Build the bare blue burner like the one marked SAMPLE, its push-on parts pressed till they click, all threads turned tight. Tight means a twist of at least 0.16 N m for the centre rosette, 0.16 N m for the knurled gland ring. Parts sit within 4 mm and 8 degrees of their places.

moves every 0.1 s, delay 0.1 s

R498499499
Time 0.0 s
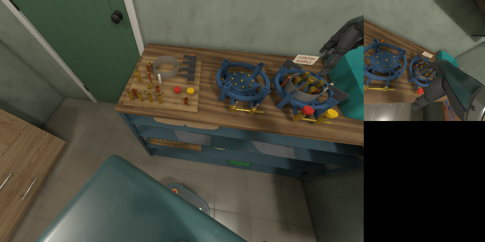C560 R605562334500600501551499586096t515488623i521606624m504606625r487607622l472604602e619551243 E531560

B502501504
B506503513
R498500501 B512505526
R498501503 B518508540
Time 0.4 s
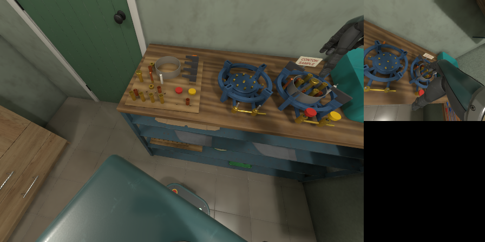C560 R605561334500600501551499586096t515488623i521606624m504606625r487607622l472604602e619551242 E531560

B524510551
B528513560
B531514567
B532516573
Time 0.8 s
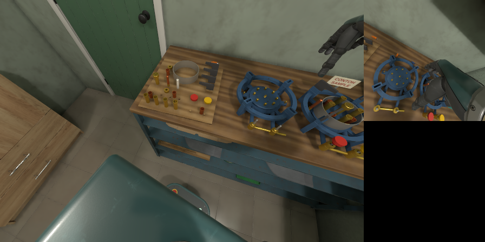C560 R605562334500600501551500586096t515488623i521606624m504606625r487607622l472604602e619551239 E531560

B533516575
B533517575
B533516573
B531515568
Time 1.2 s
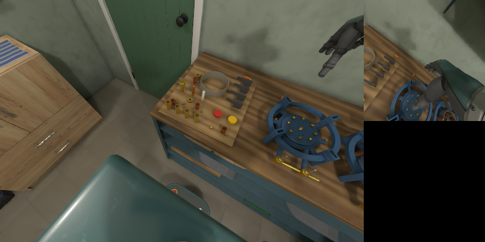C560 R605562334500600501551500586096t515488623i521606624m504606625r487607622l472604602e619551238 E531560

B528513561
B523511552
B519508542
B513506530
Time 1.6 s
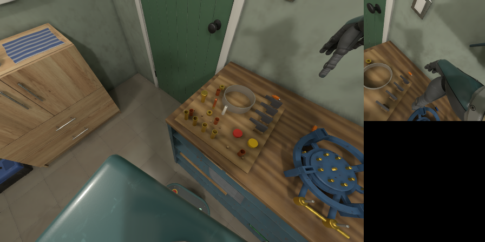C560 R605562333500600500551500586096t515488623i521606624m504606625r487607622l472604602e619551239 E531560

B508503517
hold
hold
hold
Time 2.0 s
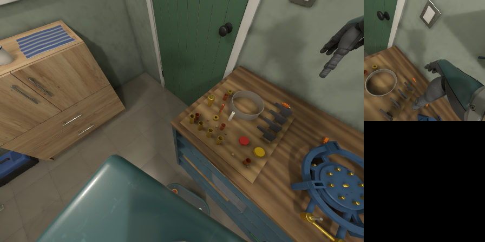C560 R605561333500600500551500586096t515488623i521606624m504606625r487607622l472604602e619551242 E531560

hold
hold
hold
hold
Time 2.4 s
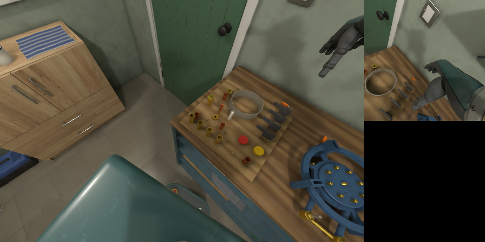C560 R605562334500600501551500586096t515488623i521606624m504606625r487607622l472604602e619551243 E531560

hold
hold
Ri499500500m500496500
Ri497500500m500476497r500484501l500495502
Ri496500500m501449480r500456492l502471507
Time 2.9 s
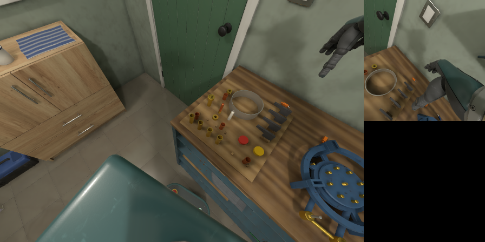C560 R605562334500600501551500586096t515488623i521606624m504604625r487606622l472604602e619551243 E531560

Ri495500500m502445456r502438465l506442491
Rm502466456r503452448l507442463
Rm501488473r502478457l505467455
Rr501497480l501493467
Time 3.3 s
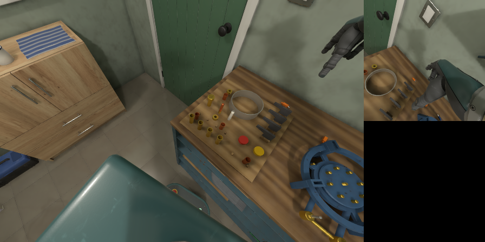C560 R605562334500600501551500586073t515488623i515605624m506545581r490540580l479540582e619551243 E531560

Rm500499495r500500495l500500489
Rr500500498l501500498
Rr500501497l500500498
R497500500500500501500r500501497l500500498
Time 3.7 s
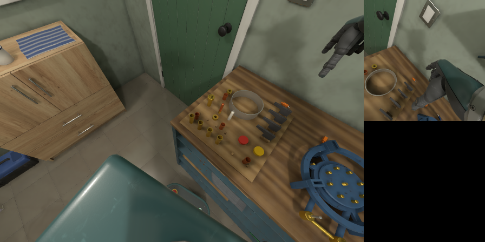C560 R605562334500600501551500586072t515488623i515605624m506544575r490540569l479538562e619551243 E531560

R494501500500500502500r500500498
R491503501501500505500r500500499l500500499
R488504502501499507500e501502498
R484505502501499510500e501501498
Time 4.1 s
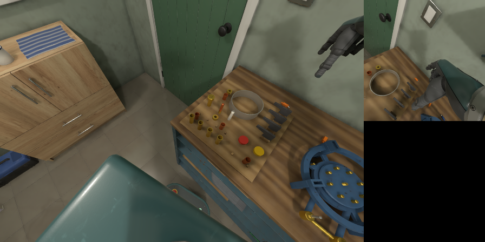C560 R603563334494600501551502586072t515488623i515605624m506544574r490540566l478539560e619552243 E531560

R480506501501500513500e500503500
R476506501500501515500e500505500
R473506502500501518500e500505500
R470505502500501521500e500508499
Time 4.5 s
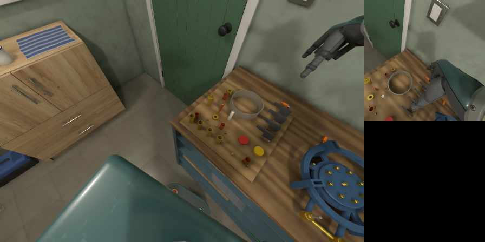C560 R593565335474597502550511586072t515488623i515605624m506544574r490540566l478539560e619552243 E531560

R467503500500501524500e500508499
R464501499499502526500e501509496
R463499498497503528500e501507497
R462493498495504531500e500507499
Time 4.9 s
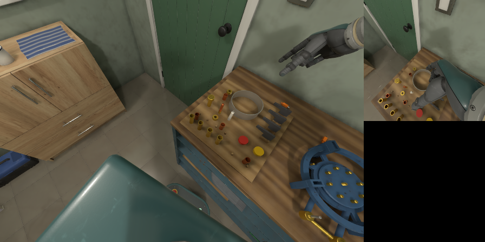C560 R578566336441581502544530585072t515488623i515605624m506544574r490540566l478539560e619556242 E531560

R463489497493505533500e500510498
R464485496492506535500e500511497
R467480496490506537500e500511497
R471475496487506539500e500510497
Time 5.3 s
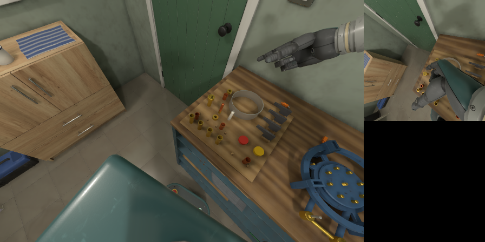C560 R561560334409542502528558577072t515488623i515605624m506544574r490540566l478539560e619559241 E531560

R476471497484507541500e500511496
R482469499481507542500e499514497
R489467501479506543500e499513497
R496466504476506544500e499513496
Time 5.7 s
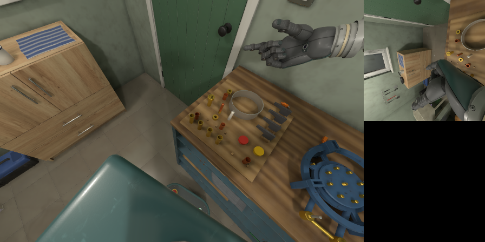C560 R552544334402482509490582557072t515488623i515605624m506544574r490540566l478539560e619564240 E531560

R505467506473505545500e499512496
R512470508472503546500e499512495
R519475512470502546500e499513495
R525481514469500546500e498514496
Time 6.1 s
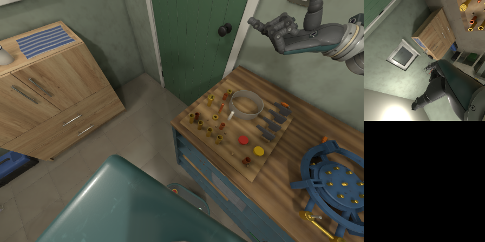C560 R557529338435432534437573526072t515488623i515605624m506544574r490540566l478539560e619569238 E531560

R529488516468498546500e498513495
R532495518467497547500e498513495
R532502521467496547500e498511497
R524506526468496544500e497508503
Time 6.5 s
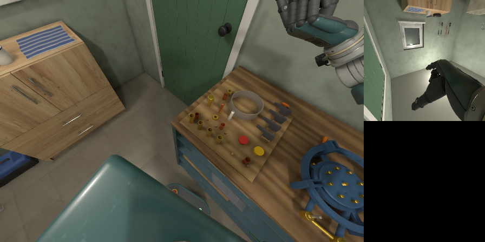C560 R572524348485430570402519498072t515488623i515605624m506544574r490540566l478539560e619573236 E531560

R510510534468498539500e495503512
R494516540467500534500e494497520
R481523539466499529500e493495523
R472532532464497524500e493493523
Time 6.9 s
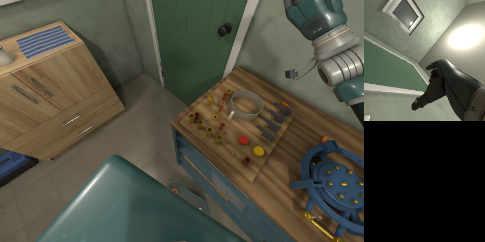C560 R577532364513472595408462502072t515488623i515605624m506544574r490540566l478539560e617574241 E531560

R465538524463496521500e493490522
R459541514463495518500e493489521
R453544505462493515500e493487520
R452544496462493512500e493486519
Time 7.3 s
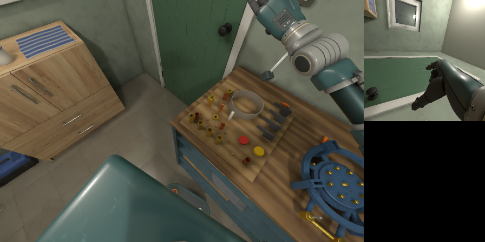C560 R562552373506531595422442524072t515488623i515605624m506544574r490540566l478539560e614571250 E531560

R452542487464492508500e493487517
R452539479467491504500
R455533474469490500500
R460528470472490497500
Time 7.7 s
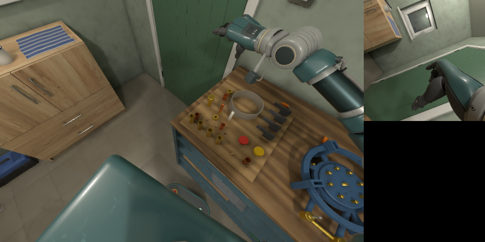C560 R541572366491574566424452544072t515488623i515605624m506544574r490540566l478539560e610566258 E531560

R465524468475490495500
R469521467477490495500e492488513
R475517468479491494500e492485513
R480514469482492494500e493489510
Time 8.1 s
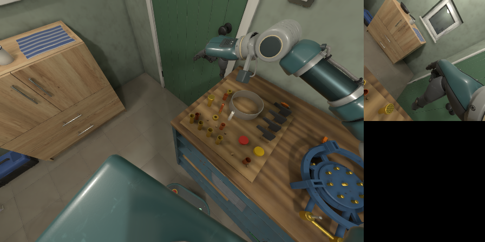C560 R527583350490594533415475546072t515488623i515605624m506544574r490540566l478539560e607561264 E531560

R484512471484492494500e493492509
R487509474486493495500e494491508
R490507477488494495500
R493504481490495496500
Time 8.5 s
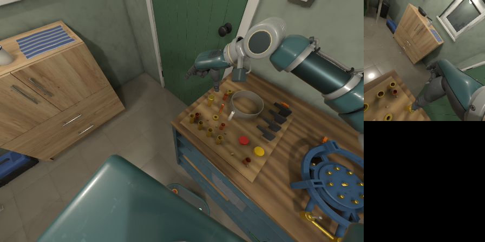C560 R522588337496599510409492540072t515488623i515605624m506544574r490540566l478539560e604556268 E531560

R494503486493497497500
R496502491495498498500
R497501495
hold
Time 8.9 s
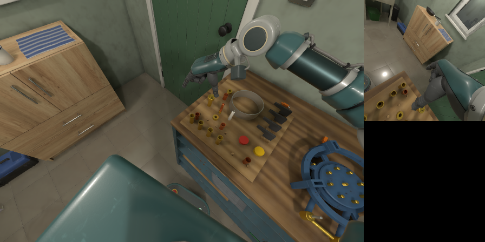C560 R520589332500600500407500536072t515488623i515605624m506544574r490540566l478539560e602554270 E531560

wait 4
R497499499
hold
R498500499
hold
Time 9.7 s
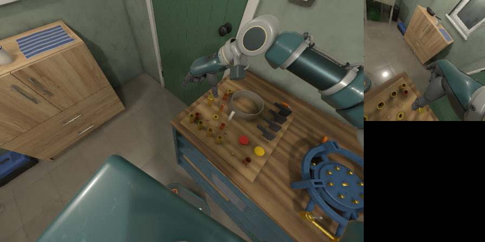C560 R520589331500600500407499536072t515488623i515605624m506544574r490540566l478539560e602554270 E531560

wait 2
E493498
E471494
E439488
E405481
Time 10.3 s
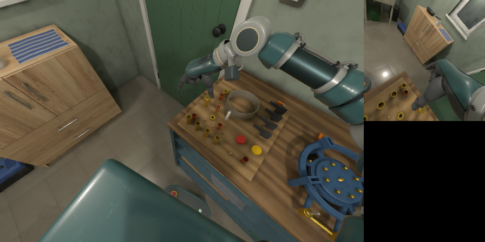C559 R513590332500600500405499530072t515488623i515605624m506544574r490540566l478539560e600554276 E527559

E379476
E364473
E362472
E374475
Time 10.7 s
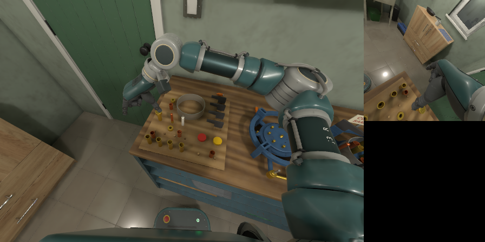C554 R463592322500600500402499479072t515488623i515605624m506544574r490540566l478539560e565556316 E497553

E399480
E435487
hold
hold
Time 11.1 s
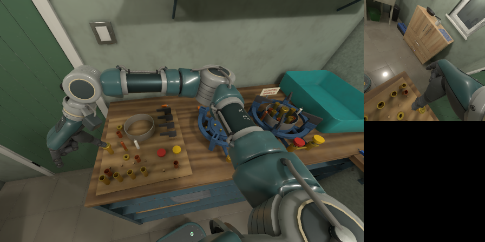C549 R429593296500600500419499441072t515488623i515605624m506544574r490540566l478539560e525558332 E474548

hold
hold
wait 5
R508496500t500503501i500492502
R519494503t500508502i500486502
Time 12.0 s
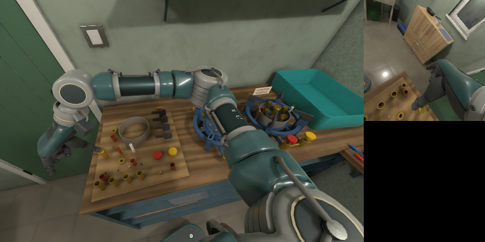C549 R427594294500600500421499439072t515488623i515605624m506544574r490540566l478539560e522558332 E472548

R533498506t500511501i500484501e531499504
R543506509t500512501i500488500e544504504
R550512511t500510500i500490500e551507501
R554517511501500499500t500510500i500488500
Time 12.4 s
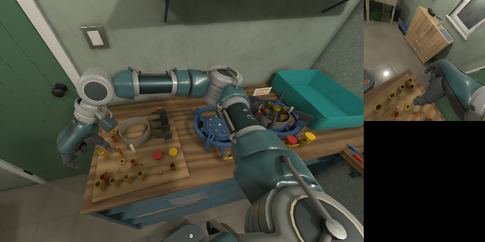C549 R440594297499600500421499439052t515499625i515588625m506544574r490540566l478539560e536558334 E472548

R554519511t500510500i500488500
R553523511t500510500i500490500
R551525511t500509500
R550528510t500509500
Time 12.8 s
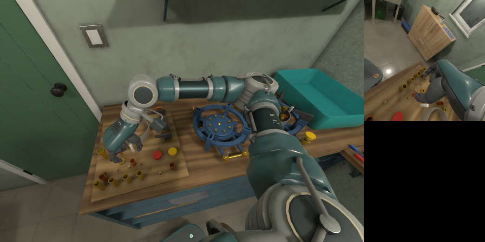C549 R464602302500600501421500439033t515511625i515575626m506544574r490540566l478539560e561563331 E472548

R548531510t500500499i500498500e551506476
R545534509t501512498i502484497m500500499r500500499l501500499e545502475
R537536507t500502500i500499500m500500501r500499500l501500500
R528536506t500502500i500501500m500500501r500500501
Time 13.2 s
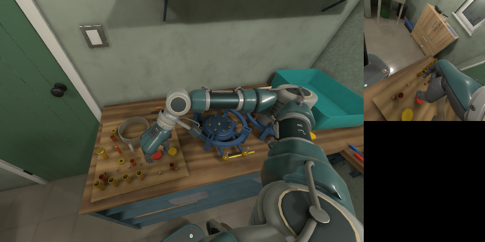C549 R485615307500600500421500439023t515518624i516569625m506544574r490540566l479539560e583567321 E472548

R517531504t499499501i498508501m500500501r500500501
R507523501i499504500
R502512499
R500504498t500501500
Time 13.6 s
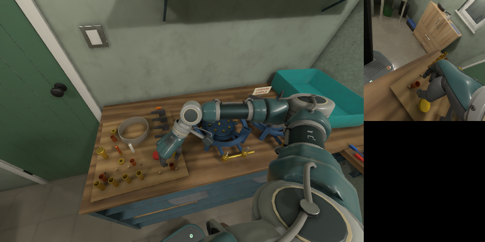C549 R493629309500600500421500439021t515521625i515571625m506544575r490540567l479539560e590569316 E472548

hold
hold
hold
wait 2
R500508498t500506500i500496500
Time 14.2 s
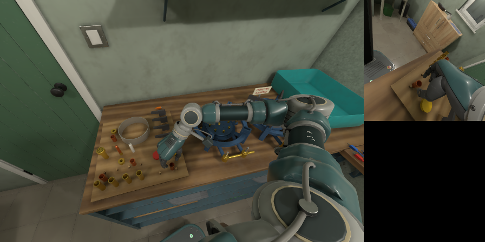C549 R494630309500600500421500439021t515522625i515572625m506544575r490540567l479539560e590570316 E472548

R500516498501500499500
R499517498t500506500i500495500
R499513499t500505500i500495500
R500507498t500505500i500495500
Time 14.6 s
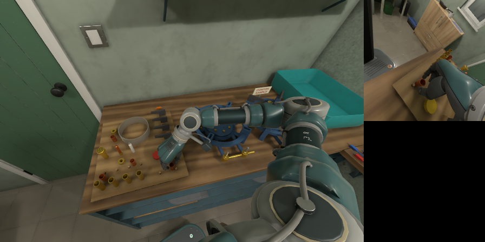C549 R494636309501600501421501439013t515528625i515568625m506544575r490540567l479539560e589571316 E472548

R500502498t500505500i500495500
Rt500505500i500495500
Rt500501500i500499500
Rt500505498i500495498m500500499r500500498l500500499
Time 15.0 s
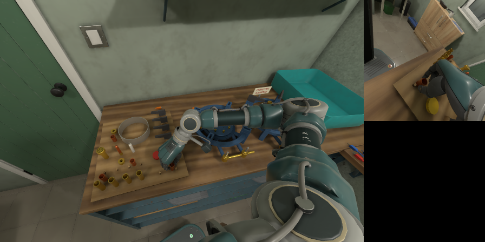C549 R494637309501600501421501439007t515532625i515564626m506544575r490540567l479539560e589572316 E472548

Rt500508497i501493497m500500497r500500497l500500497
Rt501511496i502490497
Rt502520492i503481493m500500497r500500497l501500497
Rt504530487i506471487m500500497r500500497l501501497
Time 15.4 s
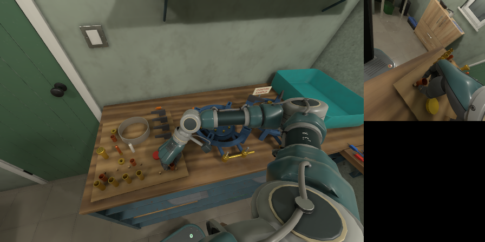C549 R494637309501600501421501439005t515533624i516563625m506544572r490540564l479539557e589572316 E472548

Rt504531486i506469485m500500497r500500497
Rm500500497r500500497l500500498
R499497499m500500497r500500497l500500498
R499494499m500500497l500500498
